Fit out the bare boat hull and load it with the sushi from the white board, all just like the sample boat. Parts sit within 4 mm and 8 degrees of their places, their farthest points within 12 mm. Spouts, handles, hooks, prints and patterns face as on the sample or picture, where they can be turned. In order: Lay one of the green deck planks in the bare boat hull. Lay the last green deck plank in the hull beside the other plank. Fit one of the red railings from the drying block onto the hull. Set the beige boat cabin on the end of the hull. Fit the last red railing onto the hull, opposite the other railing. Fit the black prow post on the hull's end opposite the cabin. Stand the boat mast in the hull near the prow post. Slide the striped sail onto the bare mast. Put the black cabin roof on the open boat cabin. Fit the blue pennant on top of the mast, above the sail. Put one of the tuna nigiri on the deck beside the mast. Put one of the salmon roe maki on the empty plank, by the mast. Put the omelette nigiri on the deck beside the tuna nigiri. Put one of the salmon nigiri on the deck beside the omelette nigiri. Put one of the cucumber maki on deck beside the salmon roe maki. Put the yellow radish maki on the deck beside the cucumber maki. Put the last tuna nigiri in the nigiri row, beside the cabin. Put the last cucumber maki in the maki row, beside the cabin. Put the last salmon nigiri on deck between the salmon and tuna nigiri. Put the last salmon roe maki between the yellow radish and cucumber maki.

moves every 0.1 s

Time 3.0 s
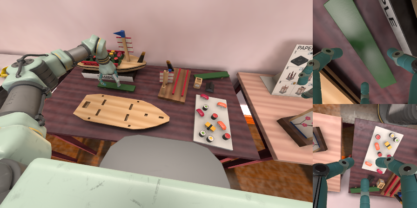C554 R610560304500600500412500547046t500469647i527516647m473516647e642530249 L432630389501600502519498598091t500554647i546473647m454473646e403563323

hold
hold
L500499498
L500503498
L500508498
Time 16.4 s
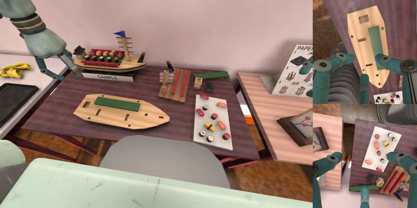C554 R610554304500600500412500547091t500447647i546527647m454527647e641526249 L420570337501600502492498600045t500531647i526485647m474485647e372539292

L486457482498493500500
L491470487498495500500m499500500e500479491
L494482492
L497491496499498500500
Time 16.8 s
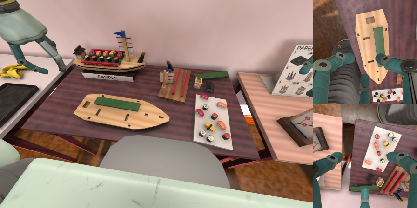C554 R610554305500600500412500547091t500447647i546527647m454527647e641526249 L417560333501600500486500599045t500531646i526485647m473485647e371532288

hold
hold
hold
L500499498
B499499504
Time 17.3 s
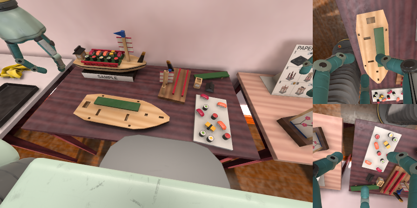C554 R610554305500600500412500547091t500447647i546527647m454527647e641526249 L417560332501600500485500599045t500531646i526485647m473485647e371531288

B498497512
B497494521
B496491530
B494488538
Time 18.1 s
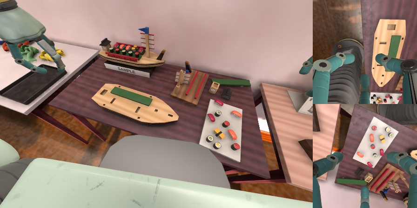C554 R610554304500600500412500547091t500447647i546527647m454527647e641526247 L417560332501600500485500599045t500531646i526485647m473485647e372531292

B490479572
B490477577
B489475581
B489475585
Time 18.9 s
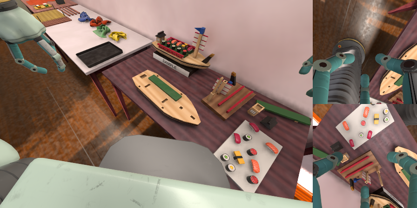C554 R610554305500600500412500547091t500447647i546527647m454527647e640526246 L417560332501600500485500599045t500531646i526485647m473485647e372531293

B488474587
B489475584
B489476581
B490477577
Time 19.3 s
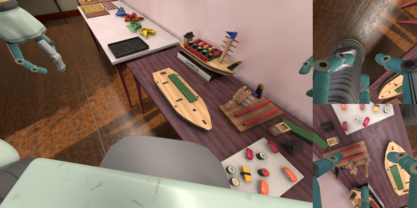C554 R610554305500600500412500547091t500447647i546527647m454527647e640526246 L417560332501600500485500599045t500531646i526485647m473485647e372532293

B490478572
B491480566
B492482560
B493484554
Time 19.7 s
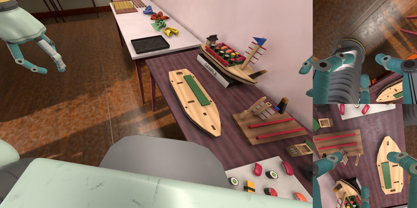C554 R610554305500600500412500547091t500447647i546527647m454527647e640526248 L417560332501600500485500599045t500531646i526485647m473485647e371532291

B493487546
B494489538
B496492529
B497494520
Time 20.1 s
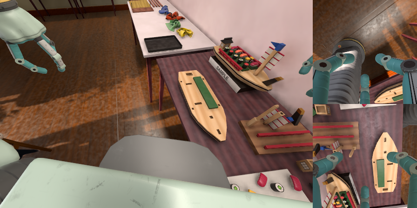C554 R610554305500600500412500547091t500447647i546527647m454527647e641526249 L417560332501600500485500599045t500531646i526485647m473485647e371532289

B498497511
hold
hold
hold
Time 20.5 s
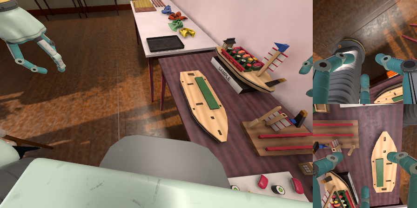C554 R610554305500600500412500547091t500447647i546527647m454527647e641526249 L417560332501600500485500599045t500531646i526485647m473485647e371531288

R505501497500499500500
R513505495500497500500
R528512490500493500500
R542518486500489500500
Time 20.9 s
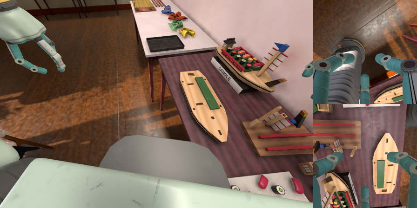C554 R615556303500600500410500543091t500447647i546527647m454527647e642527247 L417560332501600500485500599045t500531646i526485647m473485647e371531288

R556525481500485500500
R566531478500483499500
R570535474500481499500
R571538472500480499500
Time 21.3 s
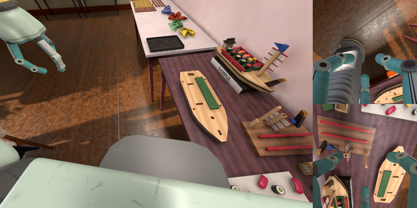C554 R636567296500600500403500525091t500447647i546527647m454527647e646536235 L416560332501600500485500599045t500531646i526485647m473485647e371531288

R568540468500480499500
R566542466500480499500
R562544463500481498500
R559545460500481498500
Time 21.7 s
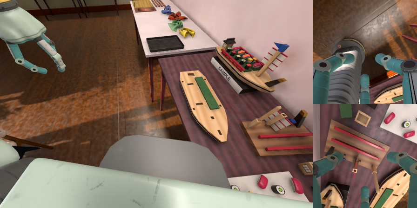C554 R657581286500600500400500503091t500447647i546527647m454527647e647549223 L417560332501600500485500599045t500531646i526485647m473485647e371531288

R555547456500481498500e497533465
R552548453500481499500e494524462
R550550450500482499500e493513461
R548551448500482499500e492509463
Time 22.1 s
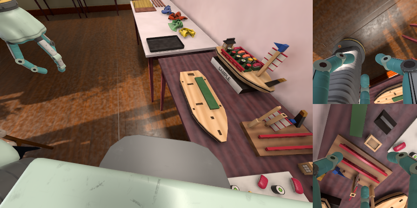C554 R675598271501600500402501482091t500447647i546527647m454527647e645559211 L417560332501600500485500599045t500531646i526485647m473485647e371532288

R545551448500483498500
R542551448500483498500
R539551448500484498500
R535550450501485499500
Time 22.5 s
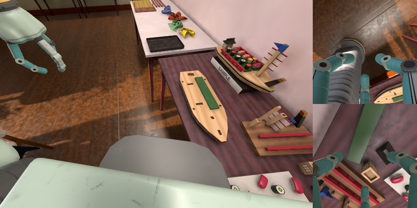C554 R689615254502600501407502464091t500447647i546527647m454527647e642562202 L417560333501600500485500599045t500531646i526485647m473485647e371532289

R529546457501487499500e494517488
R522540465500490499500
R515530477500493499500
R509520485
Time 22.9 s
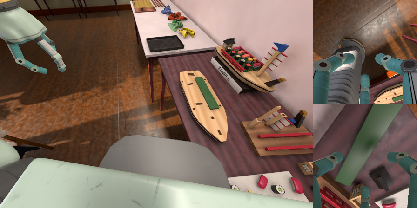C554 R696628244502600501412502453091t500447647i546527647m454527647e640567198 L417560333501600500485500599045t500531646i526485647m473485647e371532289

R504510492
hold
R499500499
hold
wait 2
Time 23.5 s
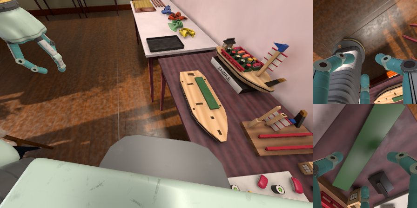C554 R697630242502600501412502453091t500447647i546527647m454527647e640568198 L417560333501600500485500599045t500531646i526485647m473485647e371532289

hold
hold
R499497500
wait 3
R499503500
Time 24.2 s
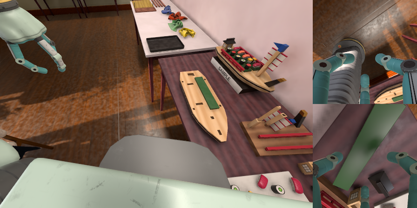C554 R697630243502600501412502453091t500447647i546527647m454527647e640568198 L417560333501600500485500599045t500531646i526485647m473485647e371532289

R499507499
R500513499
R501517498
R502519498
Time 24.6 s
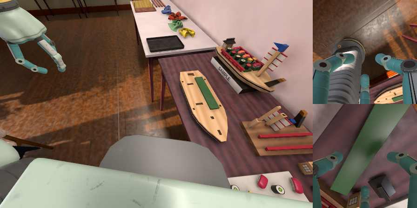C554 R697635242502600501412502453091t500447647i546527647m454527647e640569199 L417560333501600500485500599045t500531646i526485647m473485647e371532289

R501520499
R501517499
R499514499e501507504
R499508499e500508503
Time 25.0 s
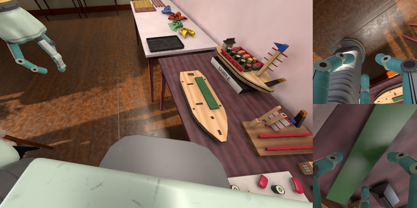C554 R698641242502600501412502453091t500447647i546527647m454527647e641571200 L417560333501600500485500599045t500531646i526485647m473485647e371531289

Re499505501
R499500499
hold
hold
hold
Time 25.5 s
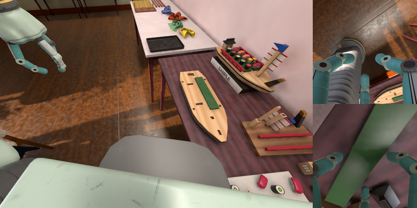C554 R698642242502600501412502453091t500447647i546527647m454527647e640572200 L417560333501600500485500599045t500531646i526485647m473485647e371532289

Rt500514500i490494500m510494500
Rt500505503
Rt500512501
Rt500512500i496497500m504497500
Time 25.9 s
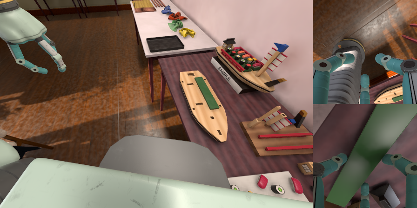C554 R698642242502600501412502453072t500456649i538522647m462522647e640572200 L417560333501600500485500599045t500531646i526485647m473485647e371532289

Rt500515499
Rt500515499i497497500m503497500
Rt500515498i495494499m504495499
Rt500516497i494490498m505491498
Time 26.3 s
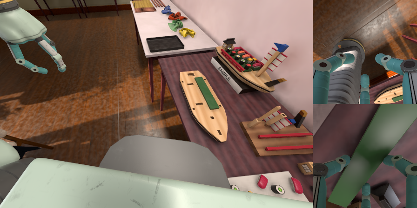C554 R698642242502600501412502453070t500461649i537525647m463525647e640572200 L417560333501600500485500599045t500531646i526485647m473485647e371532289

Ri494487498m506488498
Ri494486498m506486498
hold
hold
R498492500
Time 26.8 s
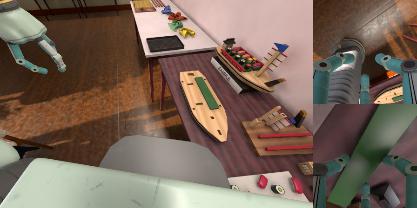C554 R698642242502600501412503453069t500460649i537523647m463523647e640572200 L417560333501600500485500599045t500531646i526485647m473485647e371532289

R497484502500501500500
R492470509
R485458518
R474450532500502500500e503486501
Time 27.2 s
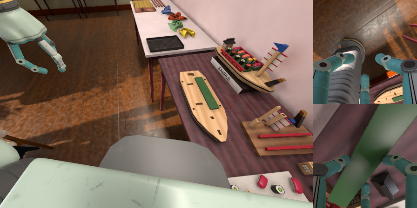C554 R695633246502600501412503453069t500460650i537523647m463523647e640569199 L416560333501600500485500599045t500531646i526485647m473485647e371532289

R465448544500503500500e505488508
R458452554500504500500
R454456559500504500500
R452460560500504500500
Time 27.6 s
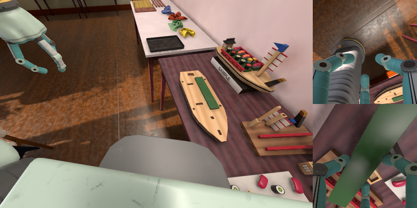C554 R682617264503600501410503457069t500460650i537523647m463523647e642565202 L417560333501600500485500599045t500531646i526485647m473485647e371532289

R451461560500504500500
R449462559500504500500
R448463559500504500500
R447464559501504500500
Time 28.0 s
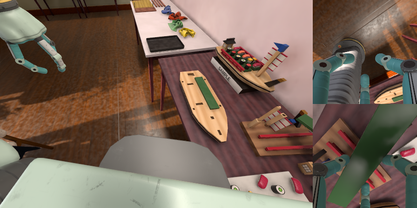C554 R668607281503600501408503461069t500460650i537523647m463523647e646558214 L417560333501600500485500599045t500531646i526485647m473485647e371532288

R446464558501504500500
R445464557501504500500
R444464555500504500500
R443464554500504500500e495464558
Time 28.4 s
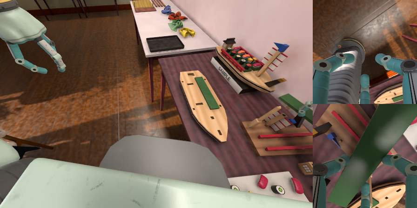C554 R648594302504600501406504466069t500460650i537523647m463523647e647548230 L417560332501600500485500599045t500531646i526485647m473485647e371532288

R441465553500504500500e491464558
R440468553501504500500e486465562
R437474553501504500500e482471563
R435483552501505500500e478477565
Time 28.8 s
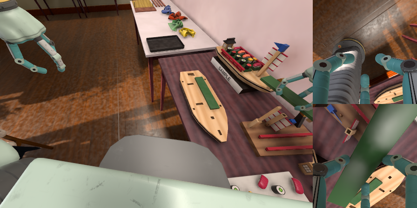C554 R629585320504600501405504470069t500460650i537523647m463523647e644537249 L417560332501600500485500599045t500531646i526485647m473485647e371531288

R433492551500505500500
R433506549500505500500
R434519546501504500500
R436533543501504500500
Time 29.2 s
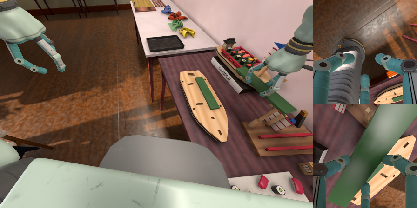C554 R607587336505600500403505476069t500460650i537523647m463523647e635533270 L417560332501600500485500599045t500531646i526485647m473485647e371531288

R438540540501504501500
R438544538501504501500
R438545537501503501500
R438545537501503500500
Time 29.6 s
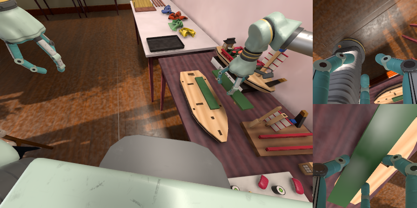C554 R589600348505600500402505479069t500460650i537523647m463523647e625540288 L417560332501600500485500599045t500531646i526485647m473485647e371531288

R438544536501503500500
R440542534501504500500
R443539531501504500500
R452535526
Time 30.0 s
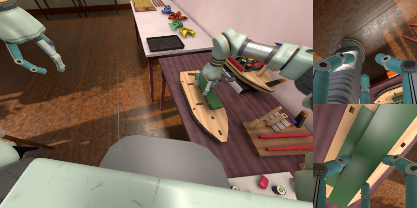C554 R569614360505600500401505483069t500460650i537523647m463523647e609549303 L417560332501600500485500599045t500531646i526485647m473485647e371531287

R462531520501502500500
R475524513
R485517508
R494509503
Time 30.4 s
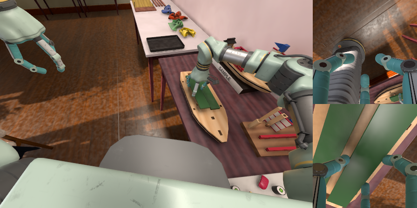C554 R558624366505600500401505485069t500460650i537523647m463523647e599555310 L417560332501600500485500599045t500531646i526485647m473485647e371531287

R498503501
hold
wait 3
R501499498
R502499497
